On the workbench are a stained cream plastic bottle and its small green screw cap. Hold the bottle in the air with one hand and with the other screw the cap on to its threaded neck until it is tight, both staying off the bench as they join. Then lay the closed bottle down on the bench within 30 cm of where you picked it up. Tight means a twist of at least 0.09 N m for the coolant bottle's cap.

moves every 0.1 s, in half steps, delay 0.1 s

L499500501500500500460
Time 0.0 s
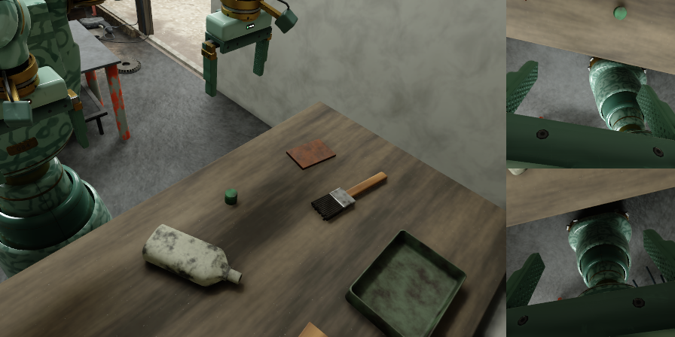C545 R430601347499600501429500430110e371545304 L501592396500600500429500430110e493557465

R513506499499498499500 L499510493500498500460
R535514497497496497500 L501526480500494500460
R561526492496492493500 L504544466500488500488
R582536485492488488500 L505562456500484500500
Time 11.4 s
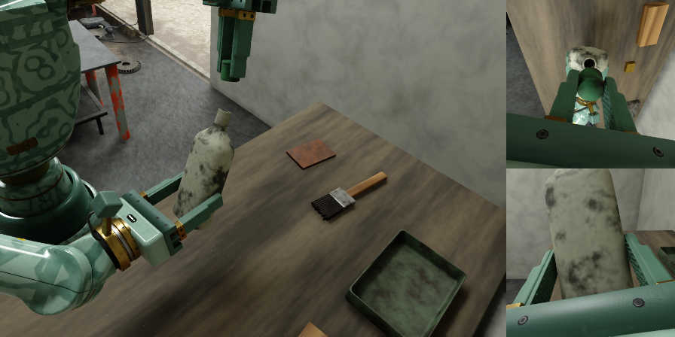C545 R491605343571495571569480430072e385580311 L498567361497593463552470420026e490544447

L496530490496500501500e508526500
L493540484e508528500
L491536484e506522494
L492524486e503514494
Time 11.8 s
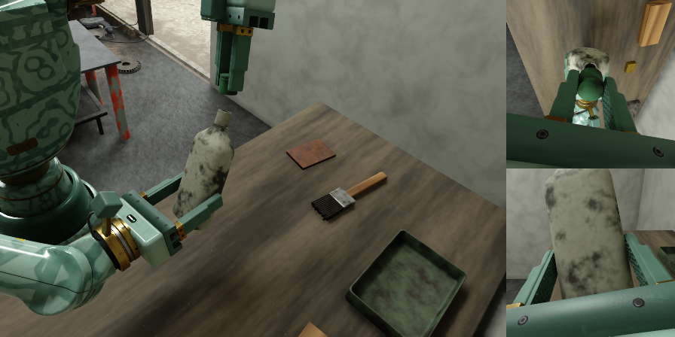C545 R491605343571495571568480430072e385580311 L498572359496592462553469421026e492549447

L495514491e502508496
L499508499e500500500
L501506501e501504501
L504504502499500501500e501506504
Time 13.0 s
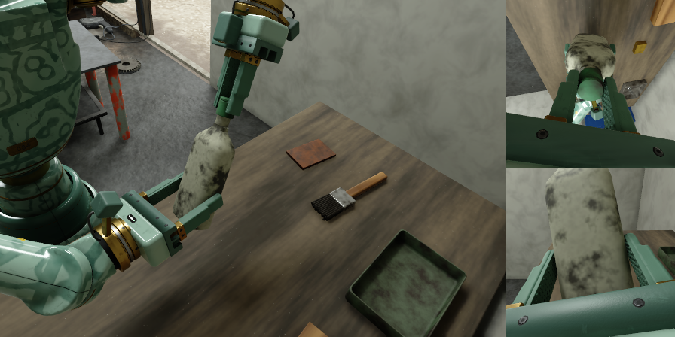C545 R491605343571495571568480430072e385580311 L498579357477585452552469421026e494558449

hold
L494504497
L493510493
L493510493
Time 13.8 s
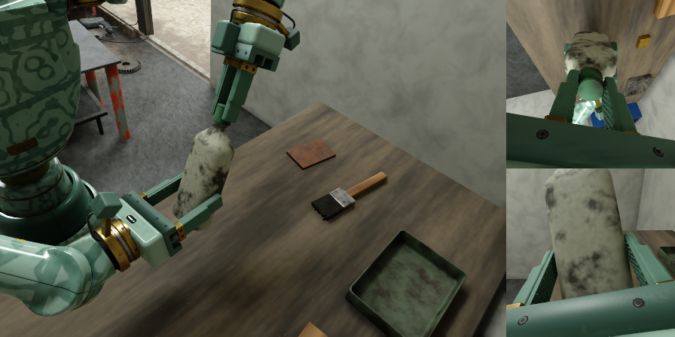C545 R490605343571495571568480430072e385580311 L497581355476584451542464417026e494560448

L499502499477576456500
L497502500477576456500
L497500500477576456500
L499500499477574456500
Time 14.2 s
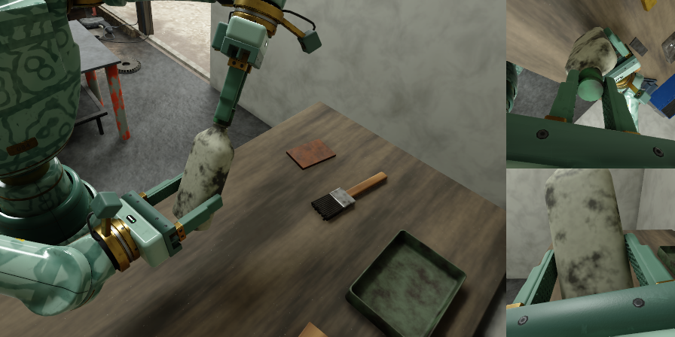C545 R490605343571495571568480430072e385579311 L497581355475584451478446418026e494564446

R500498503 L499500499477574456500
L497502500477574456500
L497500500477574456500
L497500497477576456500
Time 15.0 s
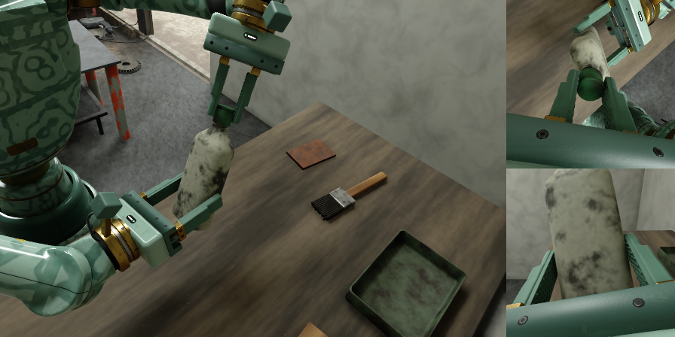C545 R490605343571494571568480430072e385580311 L497581355476584451403481515026e494572442

L497500500479574457500
L497500500477574456500
L497500500477576456500
L497500500479574457500e492528477
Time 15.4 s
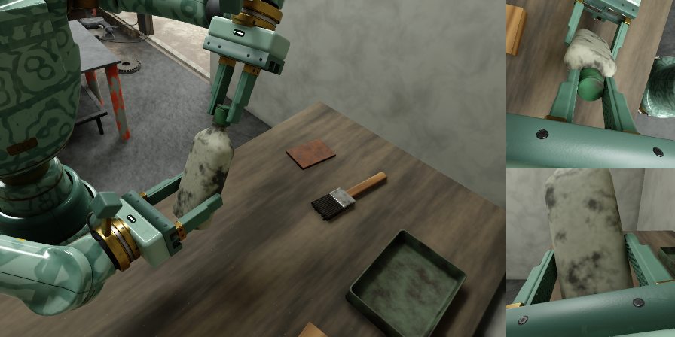C545 R490605343571495571569480430072e385580311 L496582355476584451427517566026e493577439

L497500500477574458500
L499502499476576457500
L497500500477576456500
L497500500479574457500
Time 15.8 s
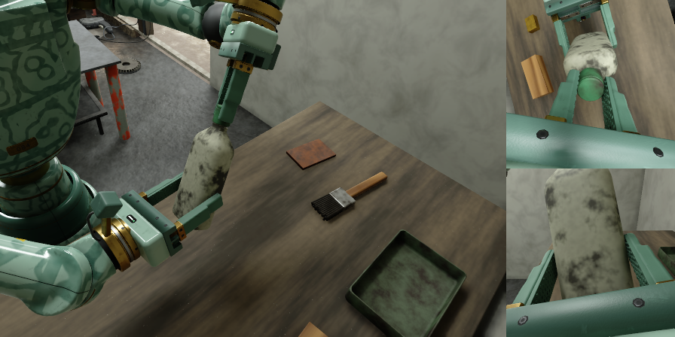C545 R490605343571495571568480430072e385580311 L496582355476584451485546587026e492582434

L497500500477574458500
L497500500476574457500e495514489
L497500500477574456500e499506496
L497500500477574456500e500500500
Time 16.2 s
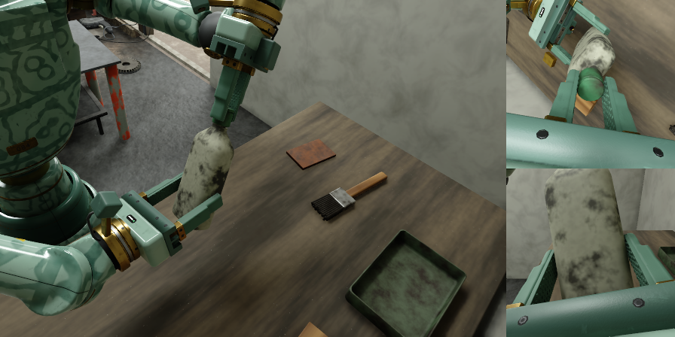C545 R490605343570495571569479430072e385580311 L496582355476584451548554569026e490585431

L497500500477576458500
R500498503501500501500 L499500501476576457500e499504499
L499500499478570460500e503498506
L499498499487544474500
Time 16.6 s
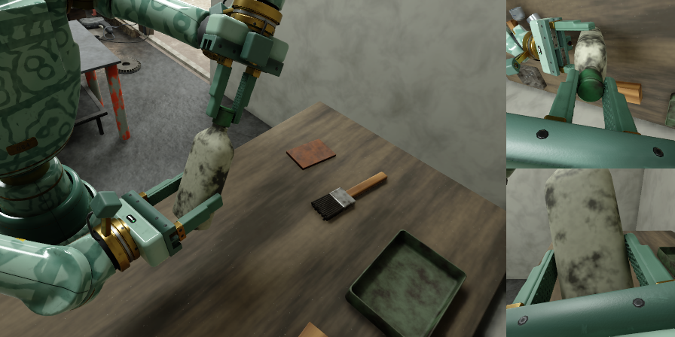C545 R491605343571495570568480430072e385580311 L496582355476584452591537520027e490585430

hold
hold
hold
L499500501500502500526
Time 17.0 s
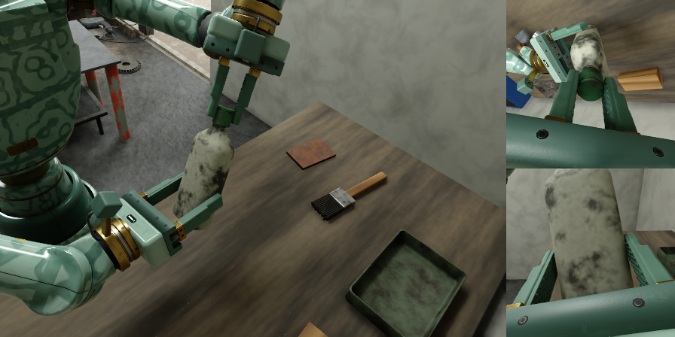C545 R491605343571495570568480430072e385580311 L496582355476584451596527500026e490585431

hold
hold
hold
L500490506
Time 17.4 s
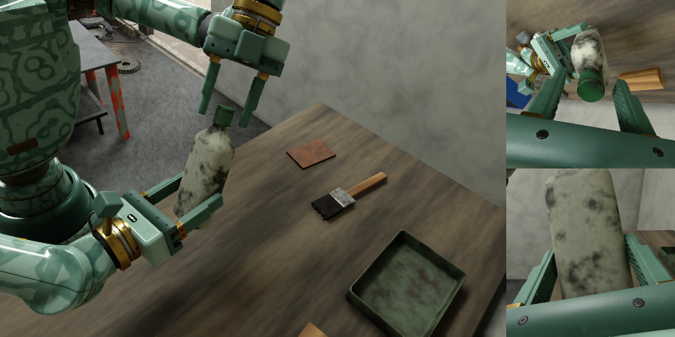C545 R491605343571495571569480430072e385580311 L496582355476584452596528499052e490585431

L505476514
R499502499500504506500 L511460526
R496510496498512516500 L517448536e513452534
R493520496499522528500 L526448545e513450546
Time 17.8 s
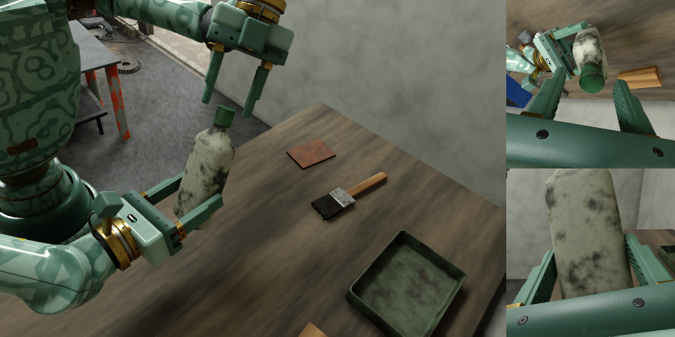C545 R491605343571496570568481429072e384579311 L498577358476584452596528499052e492581433

R489526497499530540500 L531458553e510458546
R486532497496534548500 L534470553e507466548
R484534498496536551500 L533482549e504478543
R483540500496538551500 L529492539e502490531
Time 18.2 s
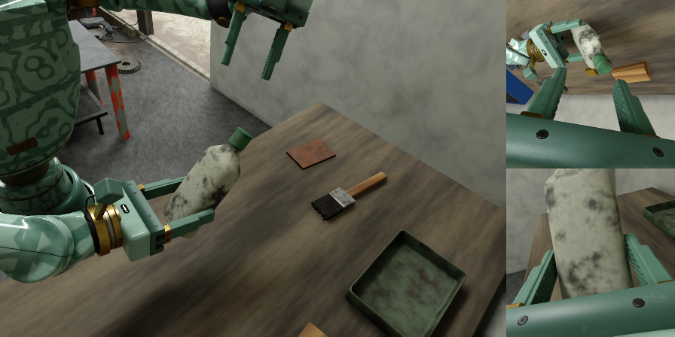C545 R489611342582519553555498416072e378568305 L505568369476584452596528499052e494571443

R480542499496538551500 L520496527
R477546499497536549500 L511498517
R476550501497536549500
R474556502496538551500 L500498503
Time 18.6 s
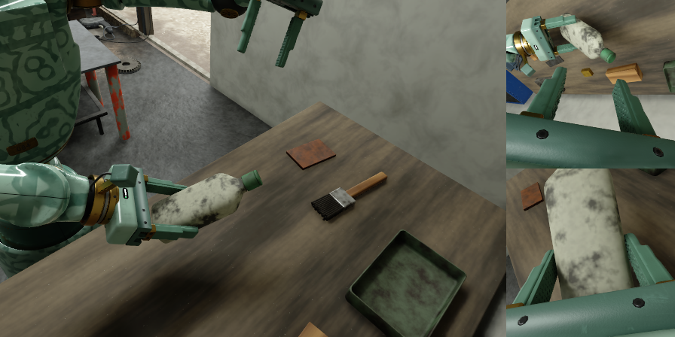C545 R484621342580552529527512405072e378560305 L509567375475584452596528499052e495569448

R474566502496538551500e551462557
R477572502496530542500e548484554
R482570504496520528500
R487560504500512514500
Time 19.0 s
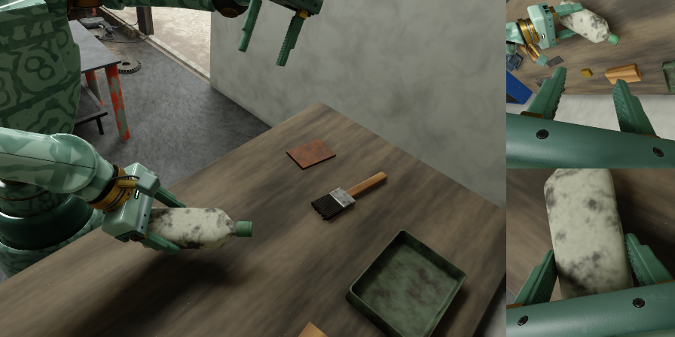C545 R479636343560579509497513401072e387554315 L510567375476584452596528499052e495569448

R493548501
R497534503e500532494
R499522501e496530490
R500510500500500500500e497518494
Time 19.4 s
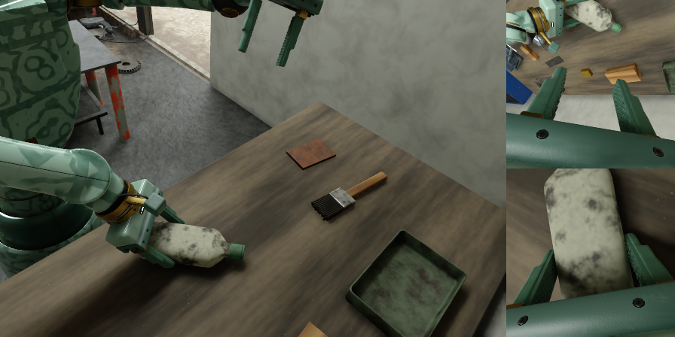C545 R477647343555583506490513401072e391561317 L509567375476584452596528499052e495569448

R500504500e499506499
Re500502500
hold
L500500500
hold
R499500501500500500522
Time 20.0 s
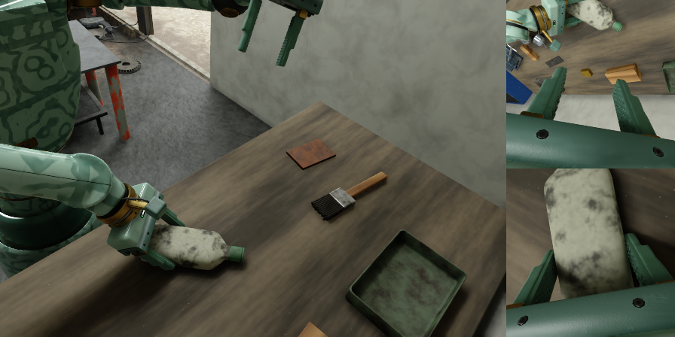C545 R477648343555583505490513401072e390563317 L509567375476584452596528499052e495569448

hold
hold
hold
R497496500
R489480500
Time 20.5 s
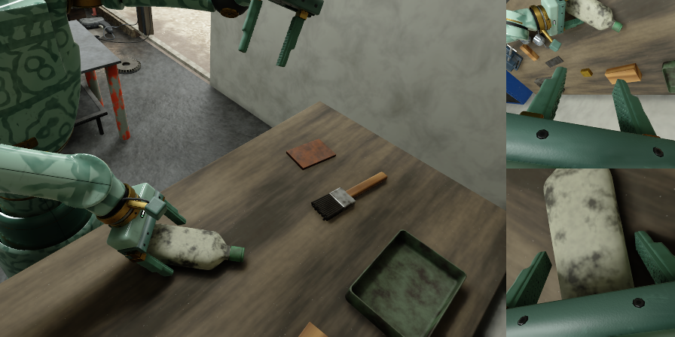C545 R477649343555583505490513401094e390563317 L510567375476584452596528499052e495569448

R476460498
R466438496
R463424499
R469426499
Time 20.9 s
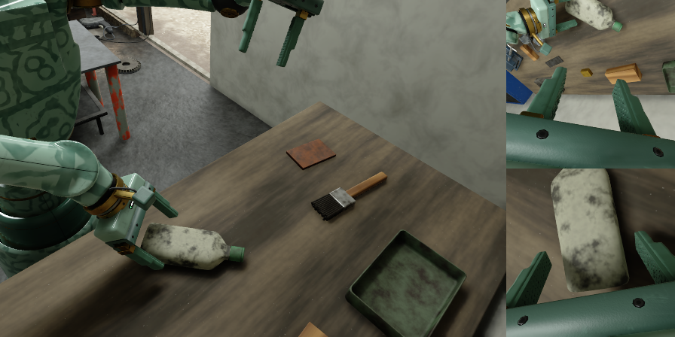C545 R473640343556583505490513401094e386556314 L510567375475584452596528499052e495569448

R477436499
R486450500
R490466501
R494482500
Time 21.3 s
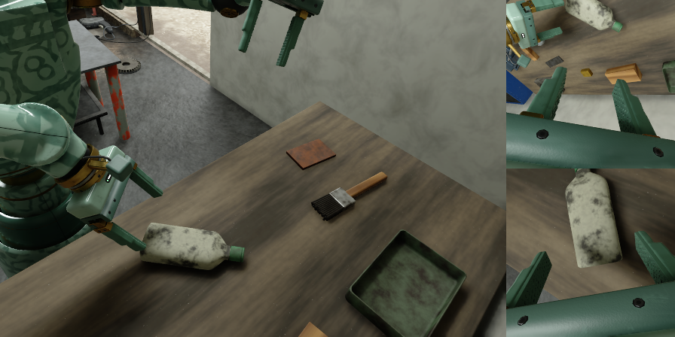C545 R468626342556583505491513401094e380545311 L510567375475584452596528499052e495569448

hold
hold
hold
hold
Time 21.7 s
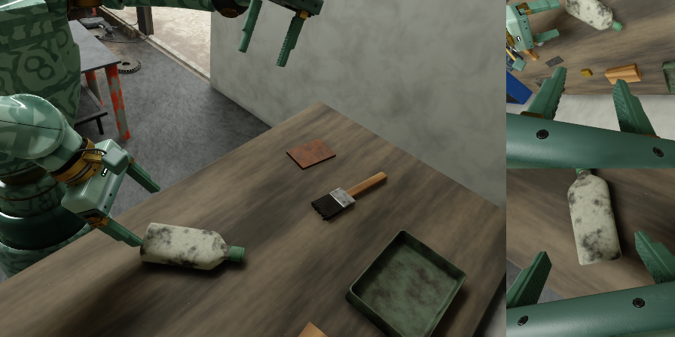C545 R467624342555583505491513401094e379543311 L510567375475584452596528499052e495569448

hold
hold
hold
hold
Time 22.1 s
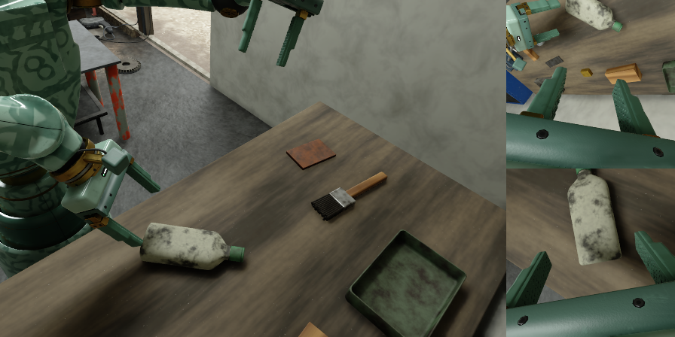C545 R467624342555583505491513401094e379543311 L510567375476584452596528499052e495569448

hold
hold
hold
hold
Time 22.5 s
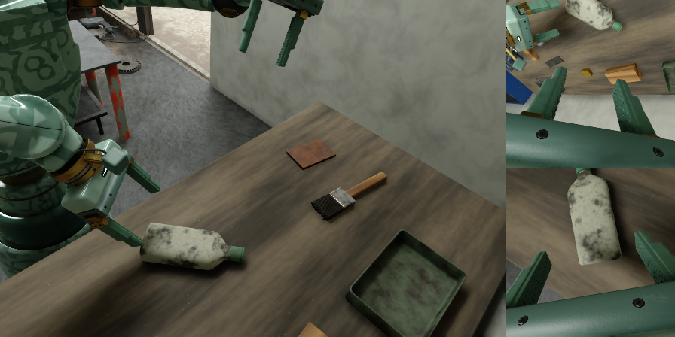C545 R467624342555583505491513401094e379543311 L510567375476584452596528499052e495569448

done
